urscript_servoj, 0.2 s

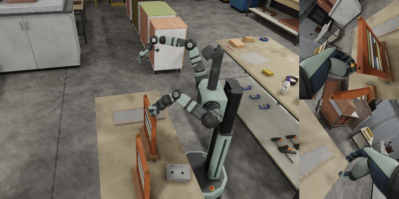R joints 164 23 -12 74 -12 -55 -33, 546 -372 476, 0 0 -100, 94 35 0, 41, tips 12 12 104, 20 66 105, 5 66 105, -8 34 55. L joints 153 55 58 107 62 -29 -66, 466 226 410, 0 0 -100, -79 62 0, 9, tips 12 -28 104, 20 -51 106, 5 -48 105, -8 -36 47. Torso joints 710. Base. Camera 517 1383 1422, -1 -79 -61, -100 0 2
servoj([2.8559, 0.4031, -0.2160, 1.2964, -0.2119, -0.9631, -0.5682]) # right
rq_move(125) # right
set_thumb([0.012, 0.012, 0.104]) # right
set_index([0.020, 0.066, 0.105]) # right
set_middle([0.005, 0.066, 0.105]) # right
set_ring([-0.008, 0.034, 0.055]) # right
servoj([2.6676, 0.9558, 1.0158, 1.8676, 1.0739, -0.5078, -1.1572]) # left
rq_move(226) # left
set_thumb([0.012, -0.028, 0.104]) # left
set_index([0.020, -0.051, 0.106]) # left
set_middle([0.005, -0.048, 0.105]) # left
set_ring([-0.008, -0.036, 0.047]) # left
set_torso([0.710])
set_base([0.000, 0.000, 0.0000])

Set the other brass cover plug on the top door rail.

servoj([2.8556, 0.4033, -0.2162, 1.2963, -0.2120, -0.9639, -0.5684]) # right
rq_move(126) # right
set_middle([0.005, 0.067, 0.105]) # right
servoj([2.6547, 0.9705, 1.0096, 1.8951, 1.0561, -0.4808, -1.1482]) # left
rq_move(255) # left
set_thumb([0.014, -0.043, 0.099]) # left
set_index([0.018, -0.041, 0.102]) # left
set_middle([0.005, -0.042, 0.102]) # left
set_base([0.000, 0.000, -0.0001])
